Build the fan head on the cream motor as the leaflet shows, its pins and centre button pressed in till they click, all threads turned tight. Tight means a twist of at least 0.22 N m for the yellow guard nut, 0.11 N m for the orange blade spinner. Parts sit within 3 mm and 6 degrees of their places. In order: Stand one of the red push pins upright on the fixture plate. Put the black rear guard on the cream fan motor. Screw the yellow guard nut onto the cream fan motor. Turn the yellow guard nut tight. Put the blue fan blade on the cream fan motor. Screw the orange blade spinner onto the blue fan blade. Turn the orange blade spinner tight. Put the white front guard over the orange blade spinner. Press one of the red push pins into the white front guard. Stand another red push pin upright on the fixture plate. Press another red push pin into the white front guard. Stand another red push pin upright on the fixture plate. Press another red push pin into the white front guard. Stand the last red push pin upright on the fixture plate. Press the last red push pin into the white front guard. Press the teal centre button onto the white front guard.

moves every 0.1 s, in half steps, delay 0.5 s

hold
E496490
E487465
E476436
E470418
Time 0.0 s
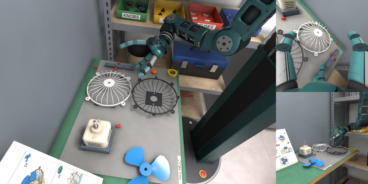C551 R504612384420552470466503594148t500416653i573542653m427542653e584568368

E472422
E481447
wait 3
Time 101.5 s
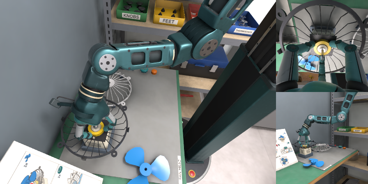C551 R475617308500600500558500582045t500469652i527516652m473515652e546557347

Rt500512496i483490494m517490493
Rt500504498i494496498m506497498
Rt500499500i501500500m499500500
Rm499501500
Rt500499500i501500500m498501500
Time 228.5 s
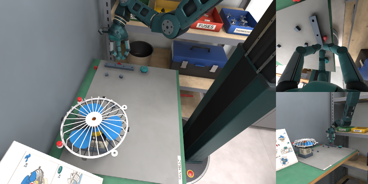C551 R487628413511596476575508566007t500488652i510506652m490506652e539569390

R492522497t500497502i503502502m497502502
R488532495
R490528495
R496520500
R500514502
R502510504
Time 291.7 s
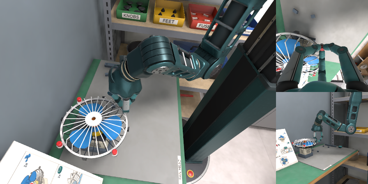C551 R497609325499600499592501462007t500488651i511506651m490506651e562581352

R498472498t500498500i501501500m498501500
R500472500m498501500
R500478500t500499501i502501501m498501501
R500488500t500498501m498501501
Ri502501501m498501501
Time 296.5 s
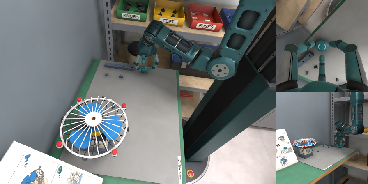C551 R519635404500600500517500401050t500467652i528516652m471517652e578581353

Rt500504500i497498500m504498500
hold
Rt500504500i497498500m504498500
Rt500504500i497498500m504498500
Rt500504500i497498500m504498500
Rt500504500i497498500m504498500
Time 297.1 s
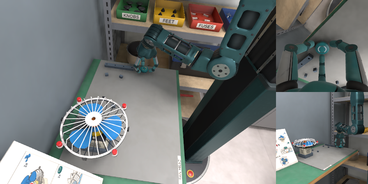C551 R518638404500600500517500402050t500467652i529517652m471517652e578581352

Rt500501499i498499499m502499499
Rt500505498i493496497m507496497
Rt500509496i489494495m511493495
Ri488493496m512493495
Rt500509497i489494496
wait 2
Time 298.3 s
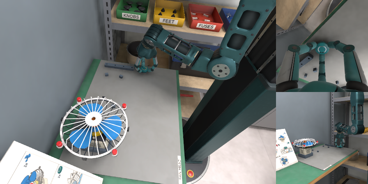C551 R518638404500600500517500402037t500474652i523514652m477513652e578581352

R465404461517478530500
R458412450513474529500
R455420442512470527500
R452432431508466523500
R449446421506464521500
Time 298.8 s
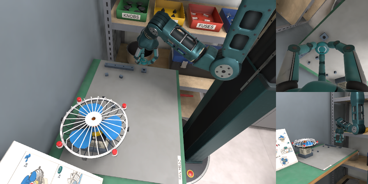C551 R515621402490599505521507403037t500474652i523514652m477513652e581581351

R448462413505462516500
R448474409501460512500
R448486405499460508500
R451496401499462506500
R453500399500464500500
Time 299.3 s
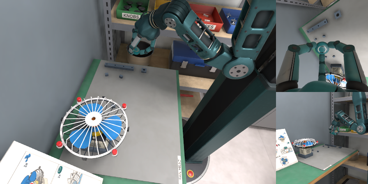C551 R504598388464592512541527413037t500474652i523514652m477513652e589579353

R455502398500466496500
R457500396501468490500
R461500394503468484500
R463500392504470478500
R468500391506472474500
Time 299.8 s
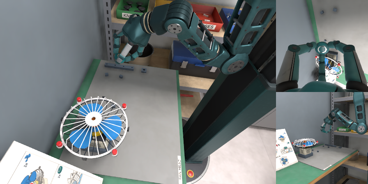C551 R489591363452588500565535433037t500474652i523514652m477513652e585580360

R474498391511472467500
R480498392515472463500
R491498403517476465500
R499500420515480471500
R504506452510486481500
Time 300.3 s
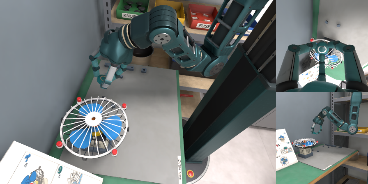C551 R479591334465593489586528456037t500474652i523514652m477513652e563581354

R504512480
R502510496500498498500
hold
hold
hold
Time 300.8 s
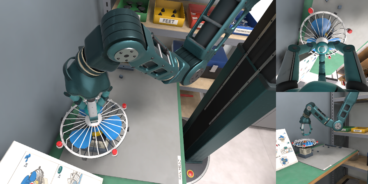C551 R475592308496600498598504480037t500474652i523514652m477513652e539573336

hold
hold
hold
R497508506
R495516512
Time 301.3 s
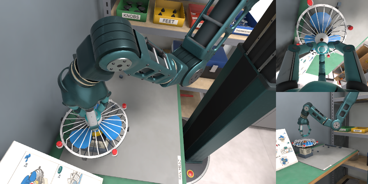C551 R476593305500600500599500483037t500474652i523514652m477513652e538572334

R493520513
R493520511
R497518508
R500514504
R500512500
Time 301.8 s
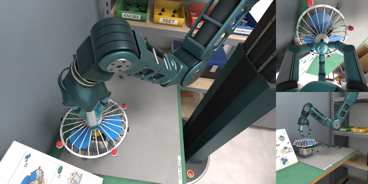C551 R476595306500600500599500483037t500474652i523514652m477513652e538572335

R500510500
R500506500
hold
R500500500
hold
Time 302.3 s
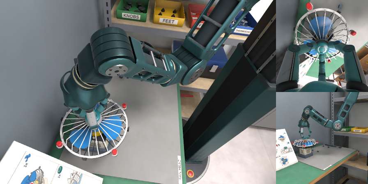C551 R474599308500600500599500483037t500474652i523514652m477513652e540574337

Rt500506498i492495497m509495497
Rt500502499i497498499m503498499
R500500500500502500500t500499500i501500500m499500500
Rt500499500i501501500m499501500
R500498500500500500500t500498500i501501500m499501500
Rt500498500i502501500m498501500
R500498500t500496500i503502500m497502500
R500490500m497502500
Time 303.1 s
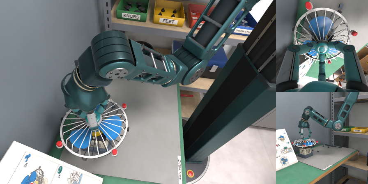C551 R475601308500600500599500483037t500473652i524514652m477513652e540574337

R500480500t500497500i502501500
R500474500m498501500
R500476500i501501500
R500484500
hold
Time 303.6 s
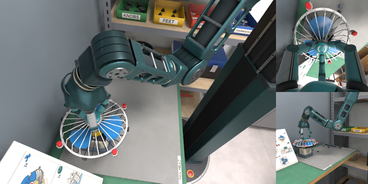C551 R475600308500600500598500482044t500470652i527515652m474515652e540574337

hold
hold
Rt500505500i496497500m505497500
Rt500510500i491495500m510494500
Rt500511500i490494500m510494500
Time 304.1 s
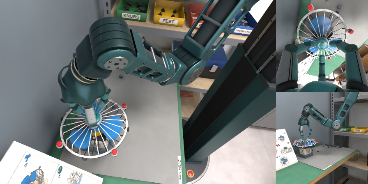C551 R474595308500600500598500482050t500467652i529517652m471517652e538573336

Rt500511500i490494500m511494500
Rt500501500i497499499m503498499
Rt500505498i493496497m507496497
Rt500504500i497498500m503499500
Rt500502500i498499500m503499500
Rt500503499i495497498m505497498
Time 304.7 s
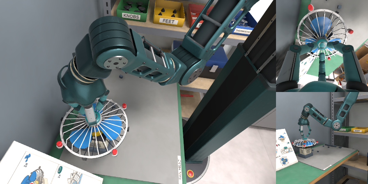C551 R474595308500600500598500482033t500476652i522513652m479512653e538573336

Rt500499501i501501501m499501501
Rt500502500i498499500m502499500
Rt500499501i502501502m498501502
Rt500501499i498499499m502499499
Rt500500501i501500501m498501501
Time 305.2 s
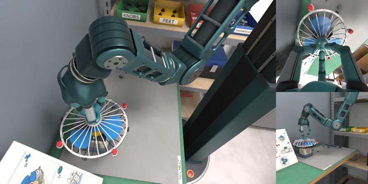C551 R474595308500600500598500482016t500483652i515508651m486508652e538573336

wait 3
R500504500
R500508500
R500510500
R500510500
R500510500
R500510500
R500510500
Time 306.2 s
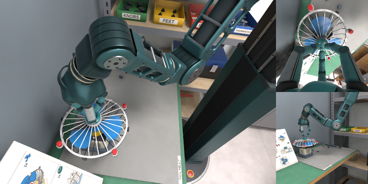C551 R474595308500600500598500482016t500484653i514508653m486508653e538573336

R500512500
hold
R500512500
hold
Rt500500499
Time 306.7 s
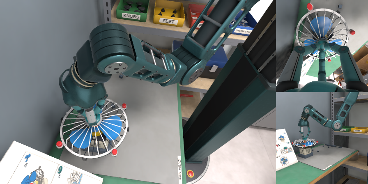C551 R474597308500600500598500482016t500484653i514508653m486508653e539573337

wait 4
R500504500t500495500i504502500m495503500
R500496500500502500500t500490500i510506500m489506500
R500476502t500485501i517510500m482510500
R500456504t500483501i517510500m483510500
R505454516500504504500t500483500i515509500m485508500
R511460531497508508500i509505500m492505500
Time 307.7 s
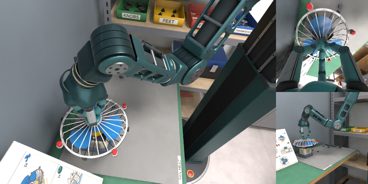C551 R474598308500600500598500482016t500484652i514508652m486508652e539573337

R519476556495512516500
R523490574492516521500
R529500585490518523500
R528500587492520525500
R528500587492520525500
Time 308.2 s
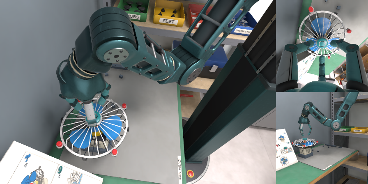C551 R474592309499600500598501481055t500465653i531518652m468518652e537572336

R527500585492520525500
R525500577492518523500
R522500566494516520500
R516502548497512514500
R509502531497508510500
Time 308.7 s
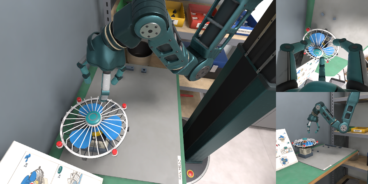C551 R481587328479597494592518465070t500457652i537522652m463522652e552579348

R503500514
hold
hold
hold
hold
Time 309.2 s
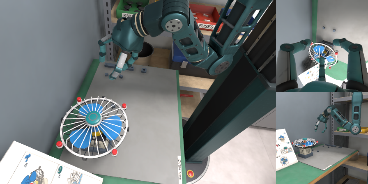C551 R486587347459591492581532450070t500457652i538522652m463522652e573582358

hold
hold
hold
hold
hold
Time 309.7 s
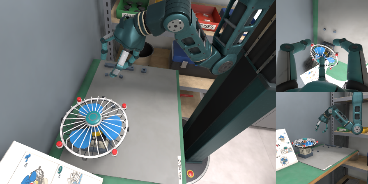C551 R487587349457590492579533449070t500457652i538522652m463522652e576581359

hold
hold
hold
hold
hold
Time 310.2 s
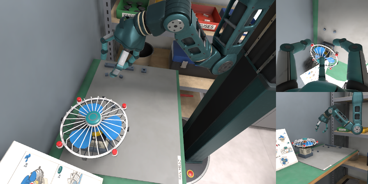C551 R487587349457590492579533449070t500457652i538522652m463522652e576581359

done
